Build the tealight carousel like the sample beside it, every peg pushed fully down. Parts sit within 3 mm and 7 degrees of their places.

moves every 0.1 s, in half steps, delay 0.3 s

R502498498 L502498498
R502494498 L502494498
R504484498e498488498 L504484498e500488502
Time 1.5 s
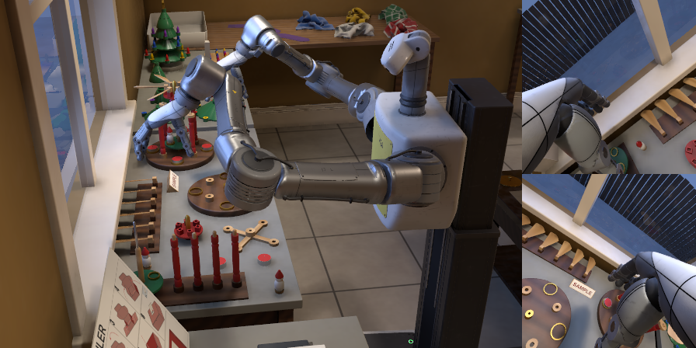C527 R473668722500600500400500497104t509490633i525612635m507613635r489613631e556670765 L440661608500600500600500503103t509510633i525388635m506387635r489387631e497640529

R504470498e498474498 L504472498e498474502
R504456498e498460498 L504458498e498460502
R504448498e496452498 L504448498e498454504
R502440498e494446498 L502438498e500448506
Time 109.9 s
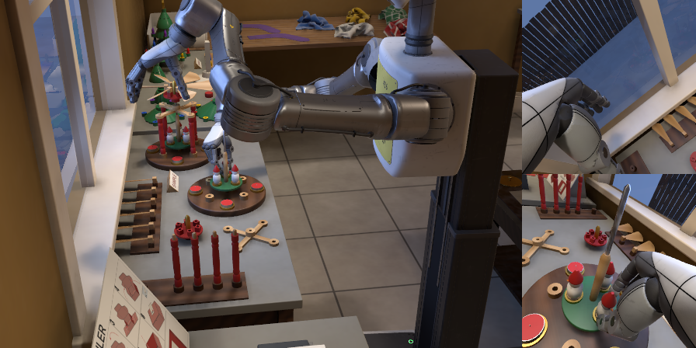C527 R470723704523595479432500427009t516533634i517568635m507548568r489547560e559678749 L440623608500600500600500503103t509510633i525388635m506387635r489387631e497602529

R518498497500538500500t498511497
R516498497500538500500t498511497
R514498495500538502500t498511497
R514500495500532502500t498511497
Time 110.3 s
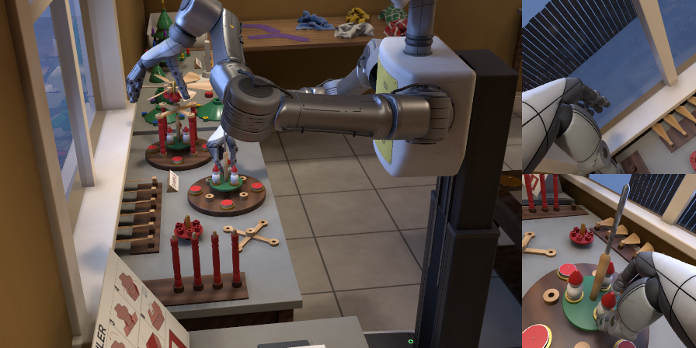C527 R472723704518595474417501444009t516533634i517568635m507548568r489547560e567680750 L440623608500600500600500503103t509510633i525388635m506387635r489387631e497602529

R512500495500524500500t498511497
R508498497502514500500t498511497
R504498498502508500500t498511497i501491498
R502498498500502500500t498511497
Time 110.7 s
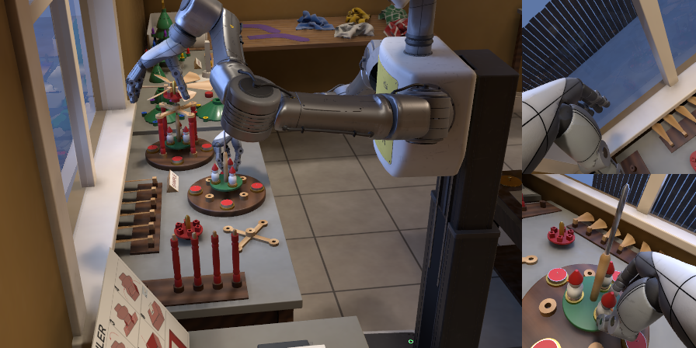C527 R474723703511595471406500465009t516533634i517568635m507548568r489547560e576684749 L440623608500600500600500503103t509510633i525388635m506387635r489387631e497602529

Rt498511497
Rt498510497
Rt498510497
Rt498510497
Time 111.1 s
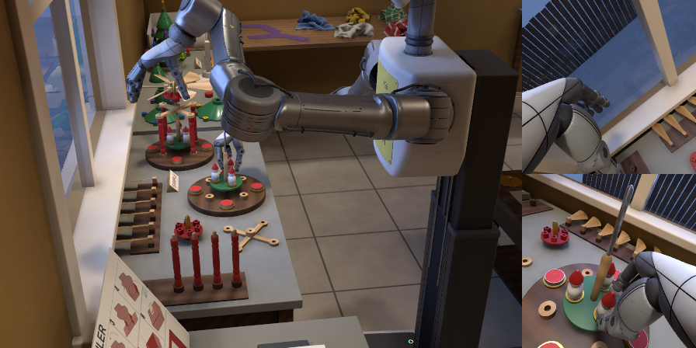C527 R474723703509595470405500470009t516533634i517569635m507548568r489547560e579686748 L440623608500600500600500503103t509510633i525388635m506387635r489387631e497602529

Rt499505499i501495499 L497492490500502502500
R502496498t500499500i500499500 L488480477500506504500
Ri500501500 L481490455500514506500
Rt500499500 L475522432501522510500
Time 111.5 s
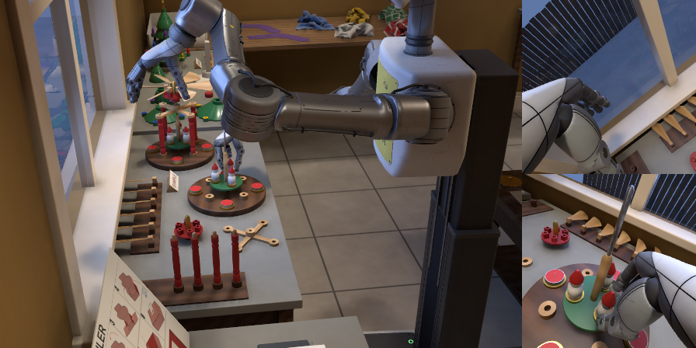C527 R474723703510595470405500470009t516533634i517569635m507548568r489547560e578686748 L440623608500600500600500503103t509510633i525388635m506387635r489387631e497602529

Ri500501500 L482556415503528514500
Rt500499500i500501500 L498574412503530516500
R502494500t499495500i500505500m500500501 L518582419503530516500
R502488504t499494500i500505500m500499506r500498505 L535582425503528514500
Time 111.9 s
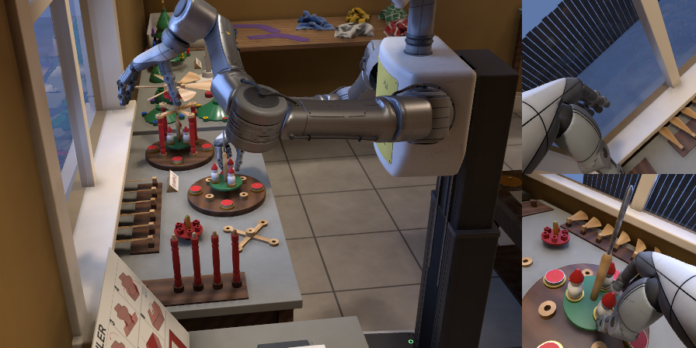C527 R474723703510595470405500470012t515531634i517570636m507548568r489547560e578685748 L435624598494600500599506491103t509510633i525388635m506387635r489387631e500604521

R500476506r500497507 L547580431505526512500e571560403
R499464510m500500507r500497507 L558578434505524512500e582550406
R497448514i499501500m500500506r500499506 L566578437505524510500
R497434516m500500505 L572576441507524508500
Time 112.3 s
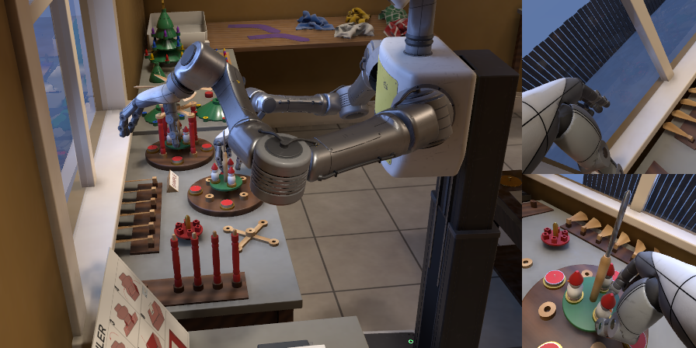C527 R474722704510595470405500470019t515526634i517575636m507547572r489545563e578685748 L439641582484599504594516471103t509510633i525388635m506387635r489387631e510619499

R495428514 L576570445507522508500
R498440504502498500500m500500502r500500501e479476511 L580570444505520508500
R500460498502496500500 L581568448505520508500
R502480498 L581568450506518506500
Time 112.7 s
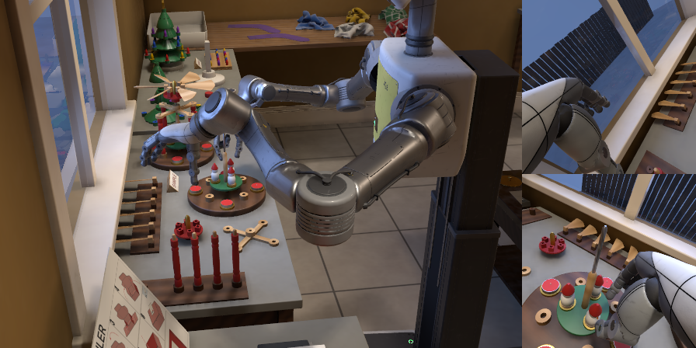C527 R473711707509595470405500470020t514525634i516577636m507547579r489543570e577680752 L452657570478597511586525456103t509510633i525388635m506387635r489387631e529628480

L583568452506518506500
L583568452506518506500
L583572454506520506500
L579576454506520506500
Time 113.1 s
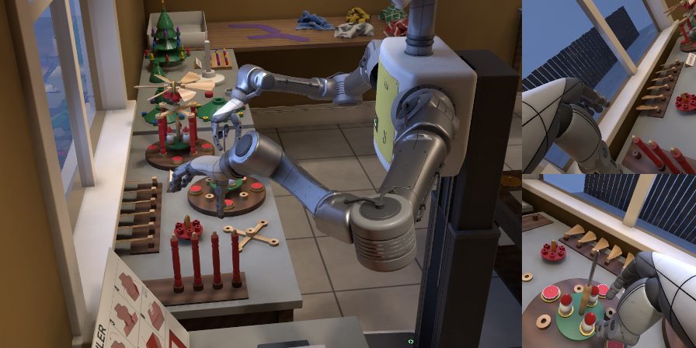C527 R473704707510595471405500468020t514525634i516577636m507547580r489543571e574676754 L468671560474595518578532446103t509510633i525388635m506387635r489387631e552633468

L571582459506520506500
L560586464506520506500
R500500500 L544582473506516506500
L525568484504510502500
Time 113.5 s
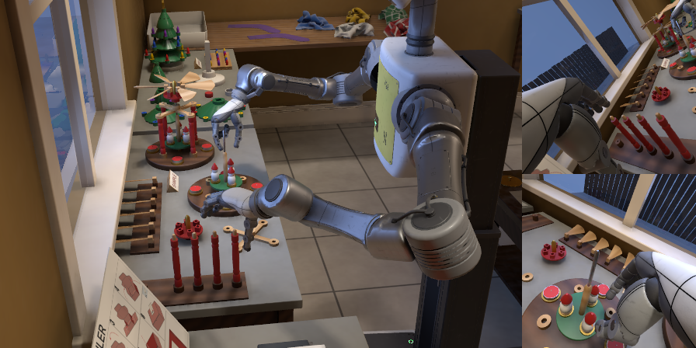C527 R473704707510595471405500468020t514525634i516577636m507547580r489543571e574676754 L485685551472593525568538437103t509510633i525388635m506387635r489387631e574632461

L512546493502504500500
L504520500
hold
hold
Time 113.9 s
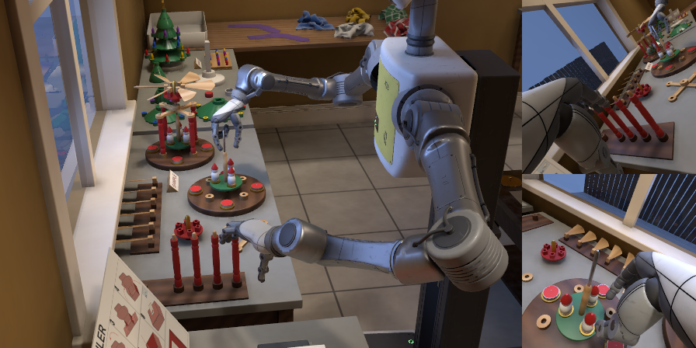C527 R473704707510595471405500468020t514525634i516577636m507547580r489543571e574677754 L492701547472591531560542432103t509510633i525388635m506387635r489387631e584637460

hold
hold
hold
R502498502 L504498500
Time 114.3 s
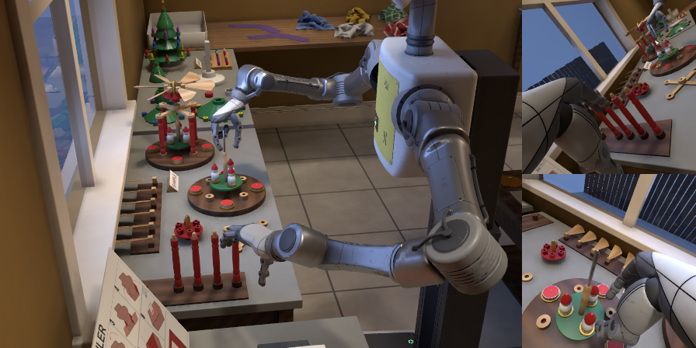C527 R473704707510595471405500468020t514525634i516577636m507547580r489543571e574677754 L492702547472591531560542432103t509510633i525388635m506387635r489387631e584639461

hold
hold
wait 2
Rt499496501i501505501m500500505
Rt497486502i502515502m499501521 L502498500
